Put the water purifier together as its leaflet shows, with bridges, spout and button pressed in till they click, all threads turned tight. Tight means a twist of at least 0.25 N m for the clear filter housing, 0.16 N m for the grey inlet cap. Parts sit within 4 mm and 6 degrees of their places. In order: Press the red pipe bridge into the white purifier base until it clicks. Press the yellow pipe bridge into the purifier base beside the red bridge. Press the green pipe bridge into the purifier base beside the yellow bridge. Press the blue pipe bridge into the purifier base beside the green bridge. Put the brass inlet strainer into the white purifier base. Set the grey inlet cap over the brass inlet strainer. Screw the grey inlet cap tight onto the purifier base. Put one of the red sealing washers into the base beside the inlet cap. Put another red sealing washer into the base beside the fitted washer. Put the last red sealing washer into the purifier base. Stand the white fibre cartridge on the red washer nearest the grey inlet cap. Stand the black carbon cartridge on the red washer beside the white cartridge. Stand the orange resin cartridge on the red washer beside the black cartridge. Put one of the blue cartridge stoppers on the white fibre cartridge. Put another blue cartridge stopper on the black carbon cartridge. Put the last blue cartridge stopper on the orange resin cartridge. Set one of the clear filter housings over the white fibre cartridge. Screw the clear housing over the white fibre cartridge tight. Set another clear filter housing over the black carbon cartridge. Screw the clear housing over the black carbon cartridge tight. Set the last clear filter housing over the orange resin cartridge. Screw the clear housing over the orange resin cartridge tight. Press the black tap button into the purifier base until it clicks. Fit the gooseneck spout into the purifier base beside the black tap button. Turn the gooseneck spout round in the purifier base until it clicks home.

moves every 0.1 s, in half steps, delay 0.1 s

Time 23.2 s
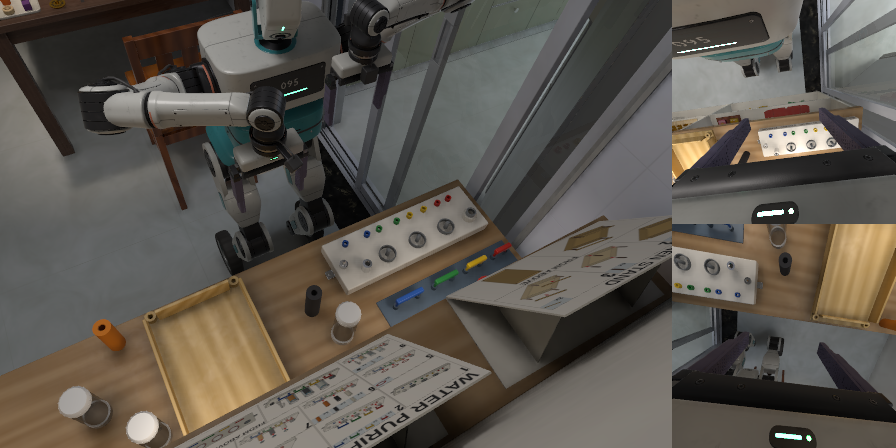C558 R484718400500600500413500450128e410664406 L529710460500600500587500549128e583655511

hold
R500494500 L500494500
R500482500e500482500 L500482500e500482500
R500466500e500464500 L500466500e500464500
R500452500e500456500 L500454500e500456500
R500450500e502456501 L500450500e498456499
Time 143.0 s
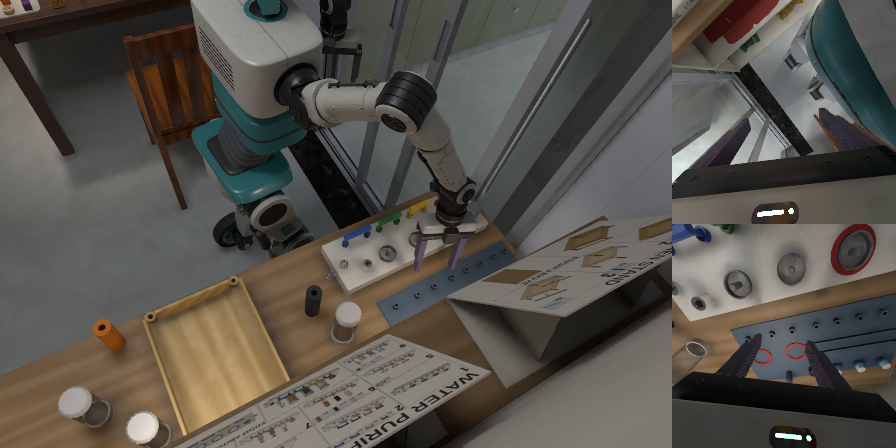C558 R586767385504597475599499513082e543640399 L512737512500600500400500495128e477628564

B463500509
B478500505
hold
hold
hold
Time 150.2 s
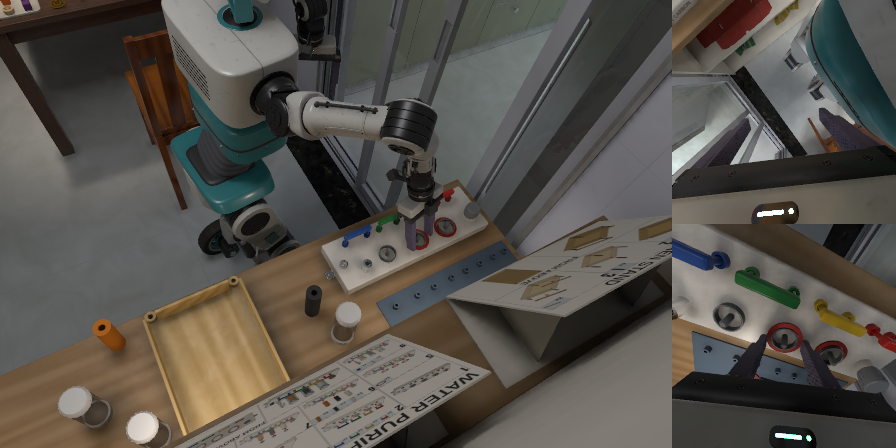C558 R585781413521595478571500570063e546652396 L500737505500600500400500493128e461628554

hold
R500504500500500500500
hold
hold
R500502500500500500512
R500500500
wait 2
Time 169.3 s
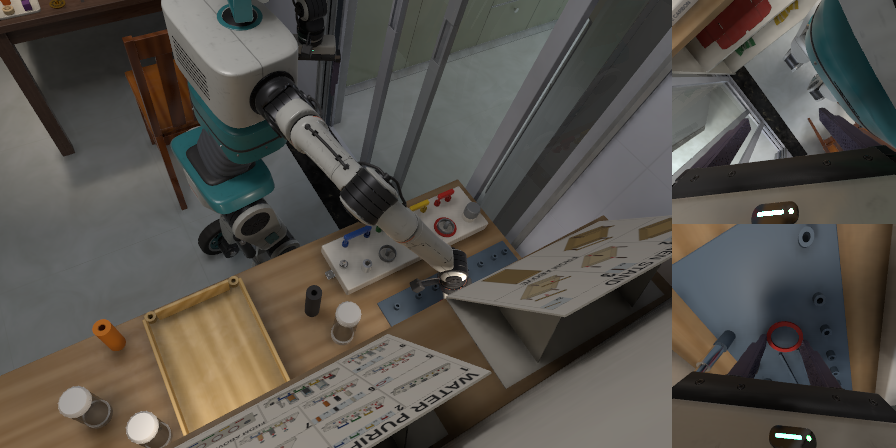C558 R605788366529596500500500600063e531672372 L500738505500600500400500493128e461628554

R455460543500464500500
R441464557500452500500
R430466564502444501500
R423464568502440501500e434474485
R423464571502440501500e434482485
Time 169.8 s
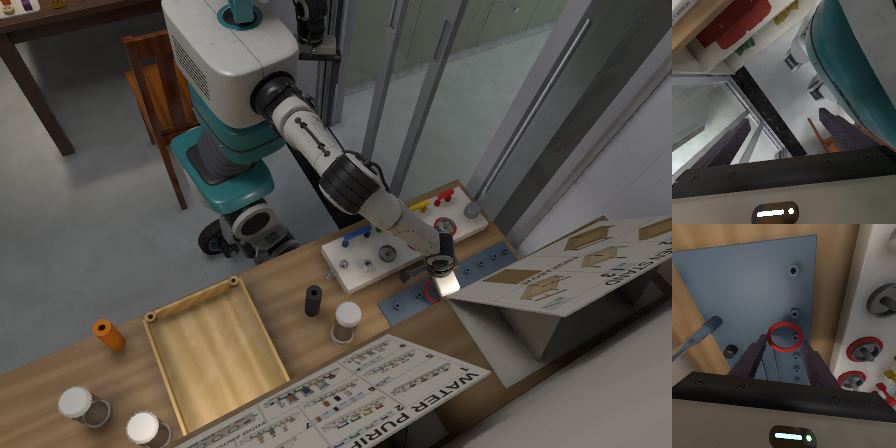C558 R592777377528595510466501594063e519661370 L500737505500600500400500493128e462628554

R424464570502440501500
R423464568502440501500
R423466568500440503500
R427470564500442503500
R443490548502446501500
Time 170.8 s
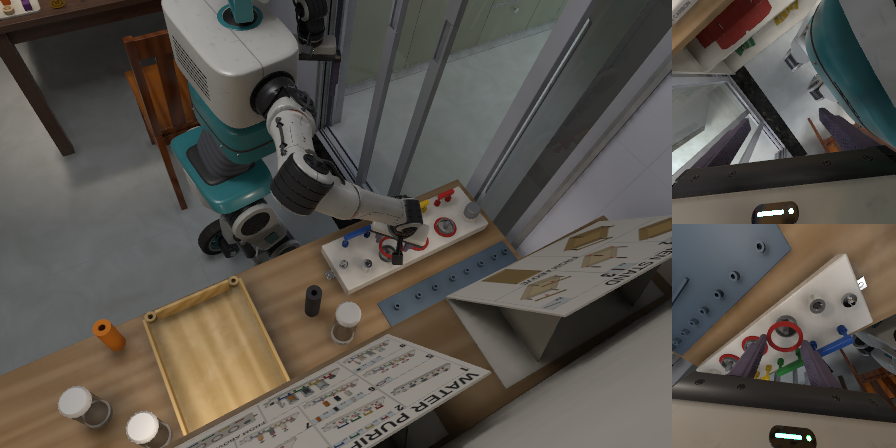C558 R562770404508595529404500528063e501659366 L500738505500600500400500493128e462628554

hold
hold
R500516500
R500532503499500502500
R499538504
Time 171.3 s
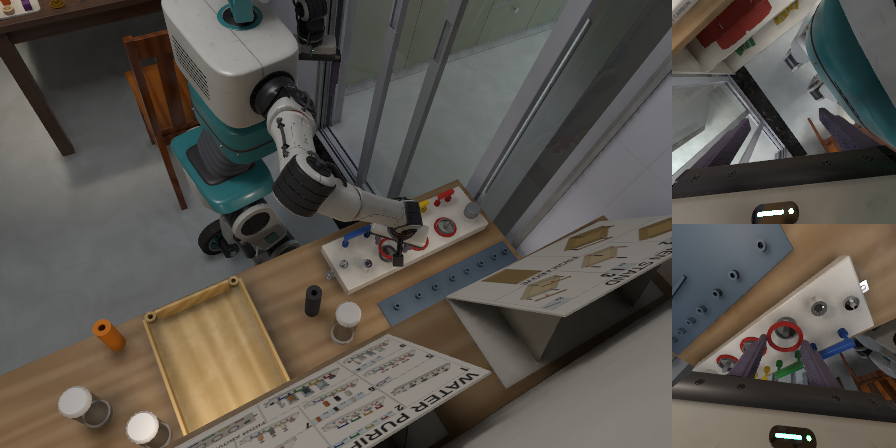C558 R562772404508595529404500527063e502659366 L500737505500600500400500493128e462628554

R499536502500498500500
R499532502
R500526500500500500500
R498516499
hold
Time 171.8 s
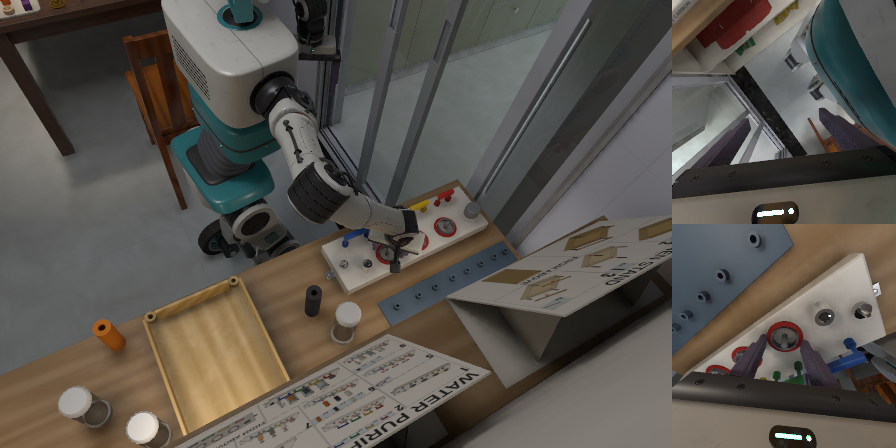C558 R562781405507596529403499526063e508663365 L500737505500600500400500493128e462628554

hold
hold
R500502500499500502512
R502500501
hold
hold
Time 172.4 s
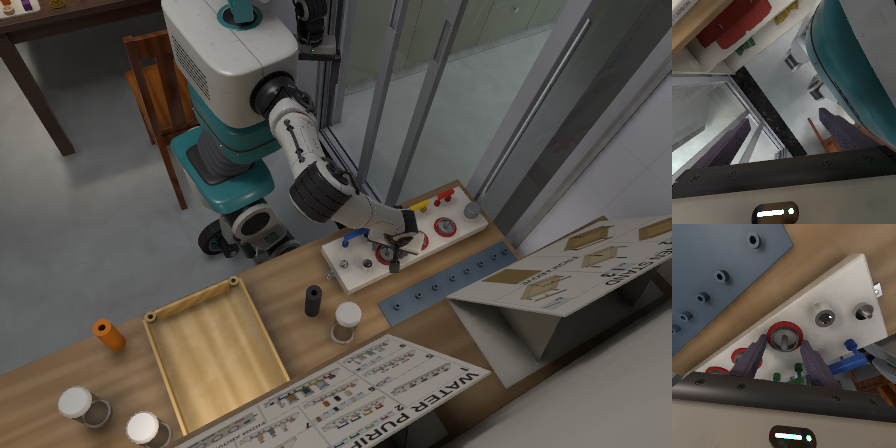C558 R562781405507596528403500526063e509663366 L500738505500600500400500493128e462628554

hold
hold
hold
hold
R498482496497496500480
R499462489491492498500
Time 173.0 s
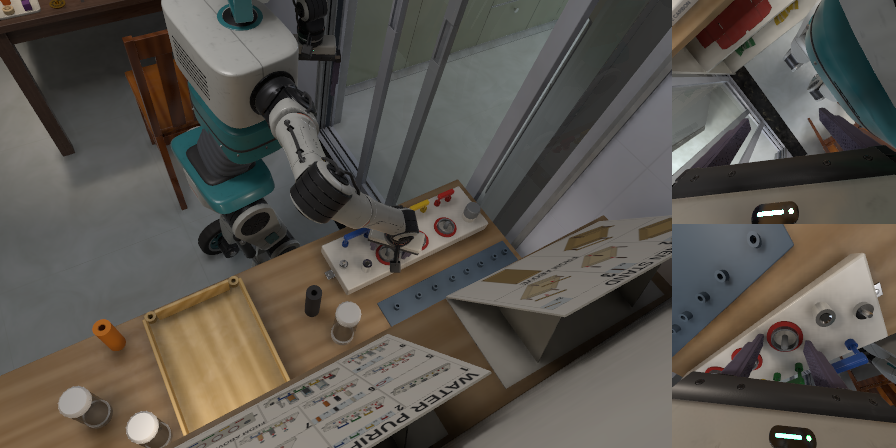C558 R562781405507596528403500526075e509663366 L500737505500600500400500493128e462628554

R498454477484484497500e475472508
R498454469477478496500e480468511
R499454467474474496500e485466514
R500454466474474496500
R499454465474476496500
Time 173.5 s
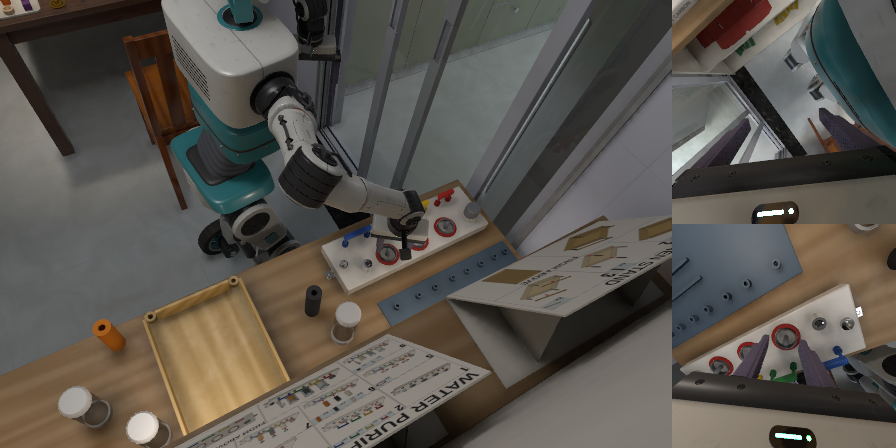C558 R562770398507599513401506510055e504655368 L500737505500600500400500493128e461628554

R499452465473476498500
R500452466473474498500
R500452466474474496500
R502452464474474496500
R502452467474474496500e472486508
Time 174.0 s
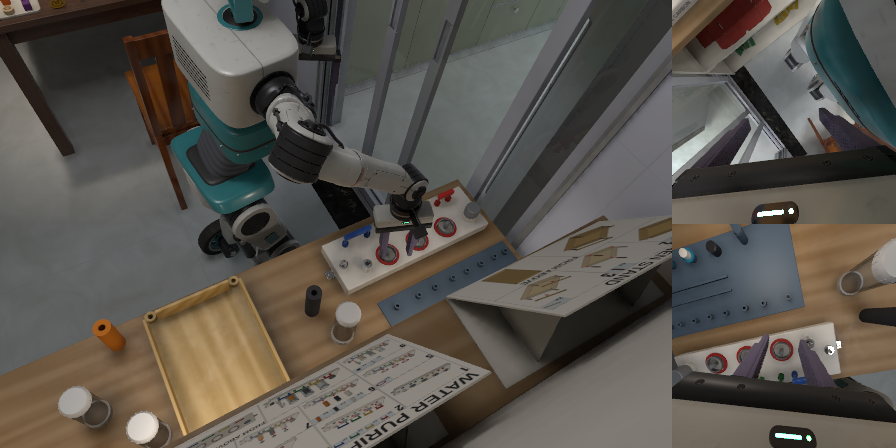C558 R562756389510599489402508484055e499645373 L500738505500600500400500493128e462628554

R502452467474476496500e463506494
R503452466474476496500e459518486
R502452467474474496500e461518487
R502452467474476496500e462514492
R502460473479480497500e471518491
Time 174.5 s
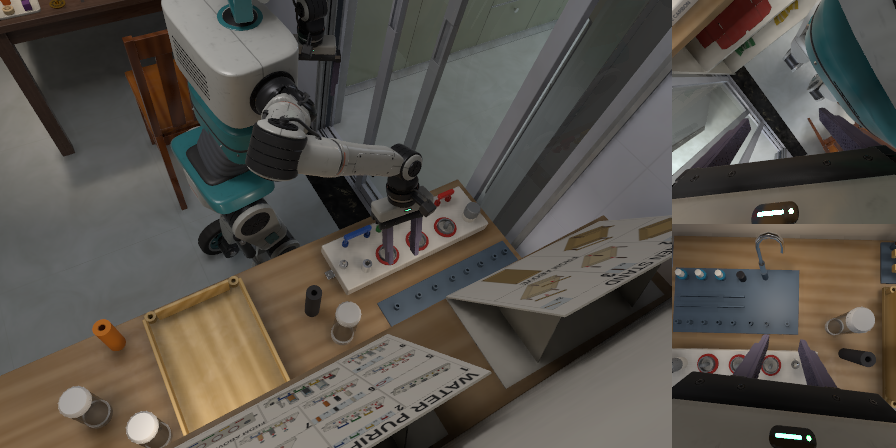C558 R562743380519593469409504459055e489646373 L500737505500600500400500493128e462628554

R501470480483486498500e478522489
R502484489e488514492
R501496496497498500500
hold
R499502502
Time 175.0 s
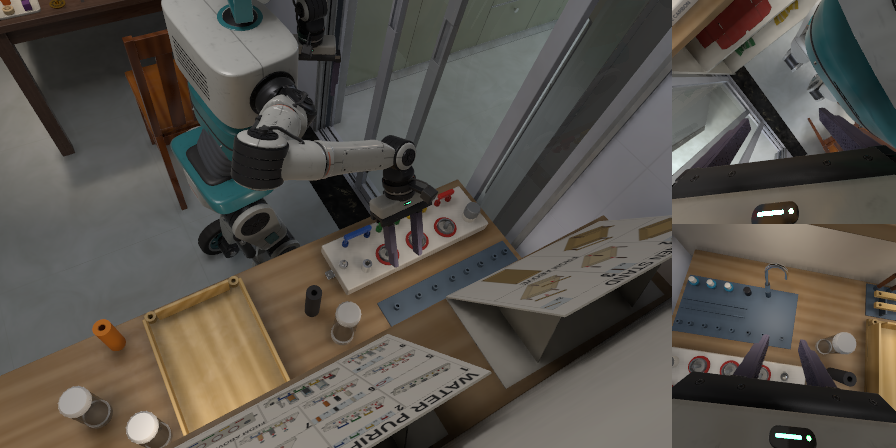C558 R562736375524588460414500449055e483650371 L500738505500600500400500493128e461628555

hold
B494500494
B484500484
B472501472
B462501461
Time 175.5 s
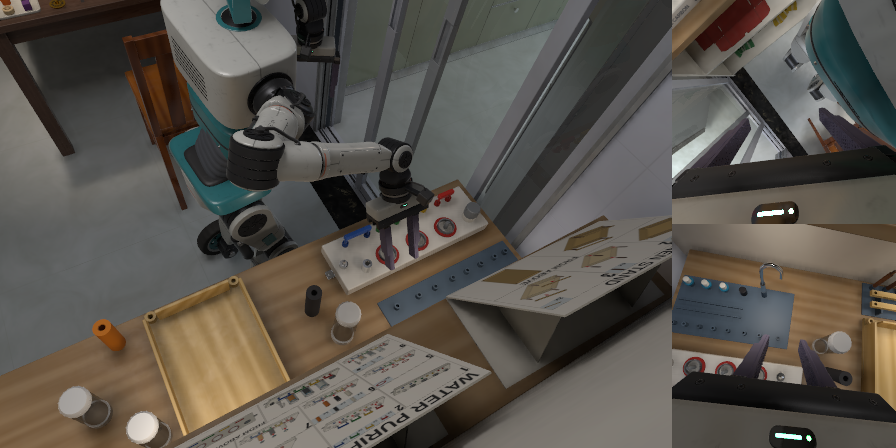C558 R558736372523588459413499450055e479650368 L499738503500600500400500495128e461628552

R495500496 B453502452
B445503445
L498500499 B440503439
B437504435
B435504433
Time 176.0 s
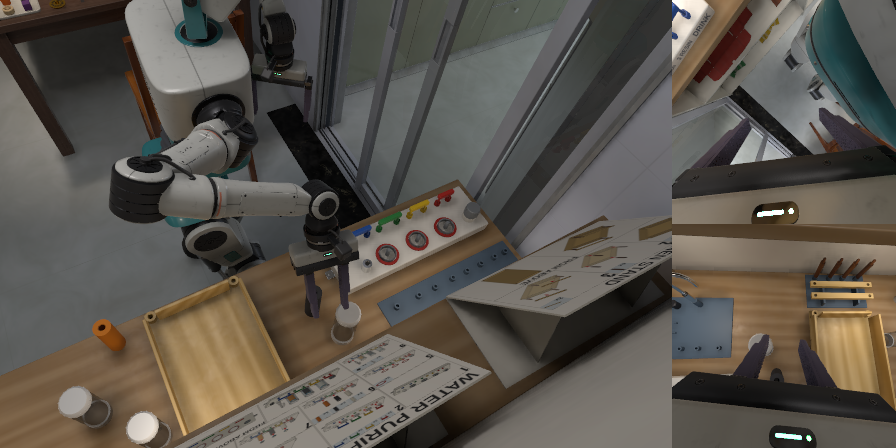C558 R507736334514588455405500470055e423650347 L477738475500600500401500516128e449628530

R499498502 L500500500 B435504434
B438504437
B443504441
B450503448
B458502456
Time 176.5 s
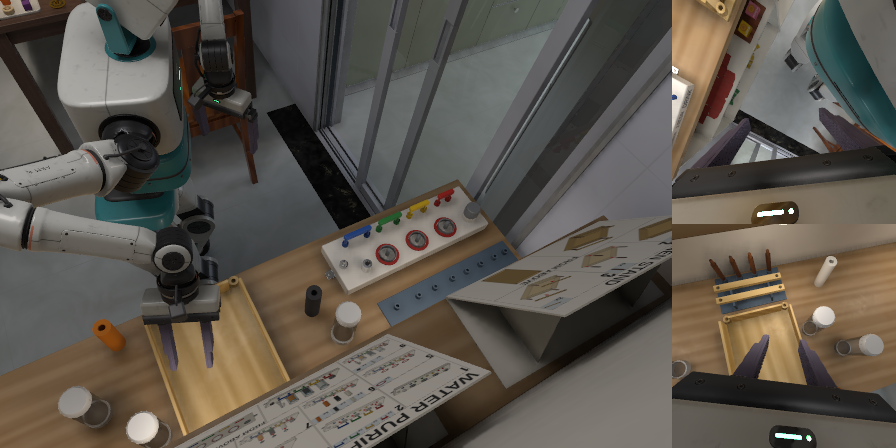C558 R447736309504589454400500491055e374650340 L448737453500600500407500537128e436628514

R504500501 B467501466
B477500477
L503500503 B489500488
R506500500
hold
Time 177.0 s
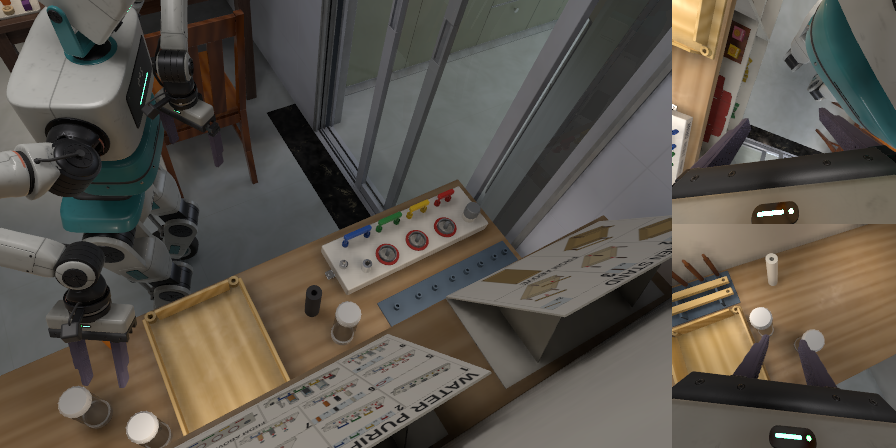C558 R414736301499588453400500503055e345650340 L432737444501600500412501548128e426628506

hold
R497500500
hold
hold
R500502497
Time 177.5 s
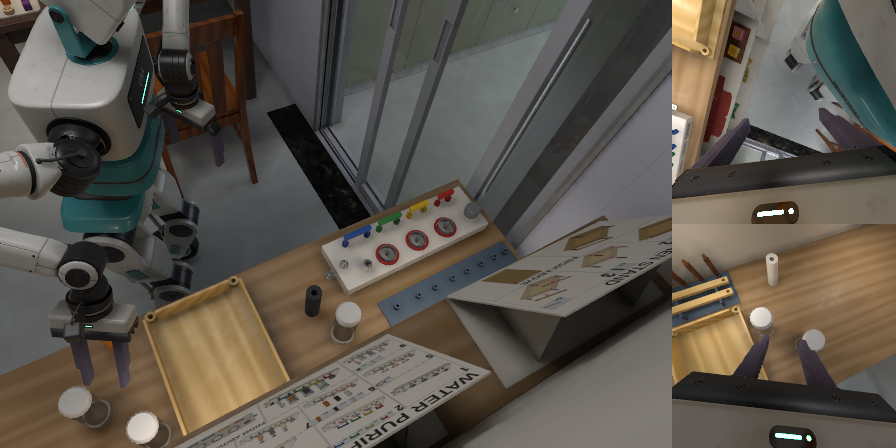C558 R415736301498588453400500503055e346649340 L433737444500600500412500548128e427628507

R497506479497498500500e494518492
R498514456494494500500e487536484
R497524429493492499500e490532484
R497530411490490499500e496520486
R495532401487488500500e502518486
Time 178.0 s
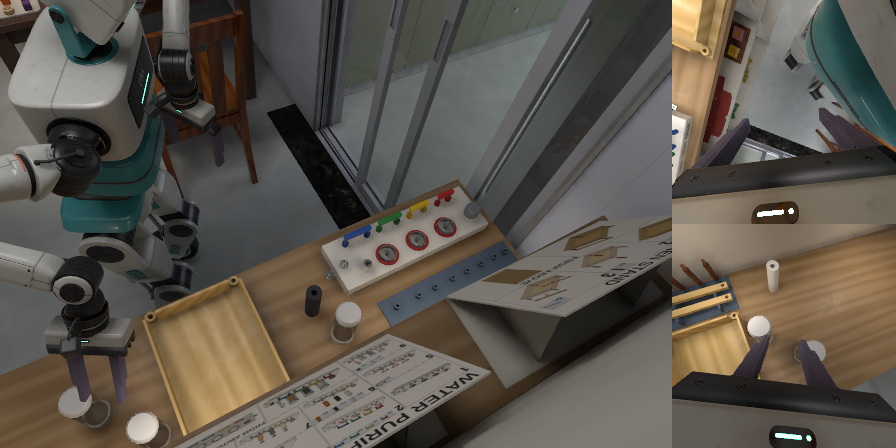C558 R414740290501586450400500499055e345656337 L433737444500600500412500548128e427628507

R497534400487486500500e507522482
R505536399486486498500e514526475
R517538401486488498500e530520468
R528542406487488497500e544522461
R540546410487486497500e544534458
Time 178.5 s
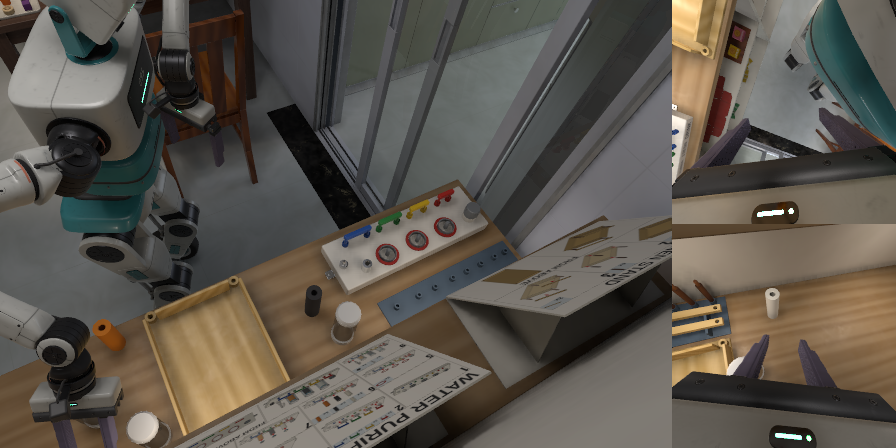C558 R415749265507581441401500488055e349661331 L433737444500600500412500548128e427628507

R543546416487486497500e546542458
R544542424489488498500e544542464
R535532443491492498500
R525522461494494498500
R514510480496496499500
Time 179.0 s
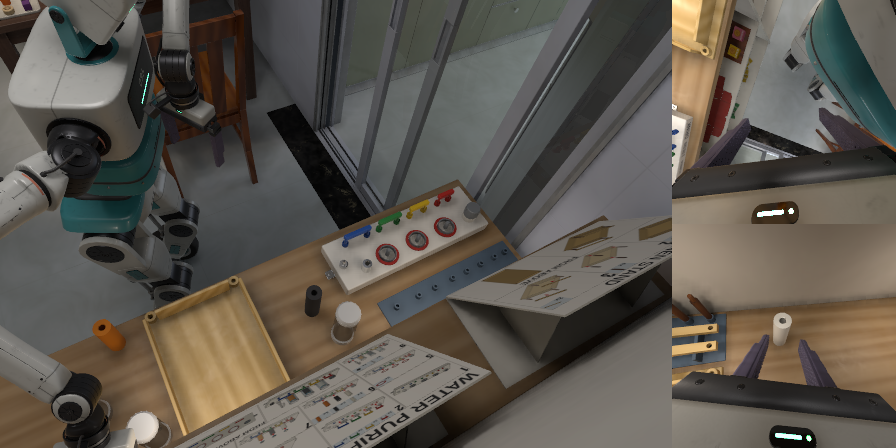C558 R425761244515575435403500477055e361671321 L433738444500600500412500548128e427628507

R505502494
hold
hold
R502512489
R507526477
